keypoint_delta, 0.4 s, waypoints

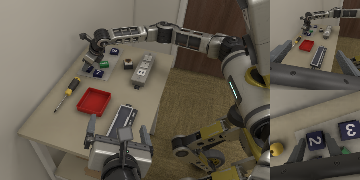R -206 719 844, -42 89 17, 36 0 93, 48. L -22 431 297, -8 32 95, 95 30 -2, 110. Base. Camera 745, 3 72 69, 100 -4 0

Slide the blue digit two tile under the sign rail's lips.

R500500500509500523491500477 L500500500 B500500500
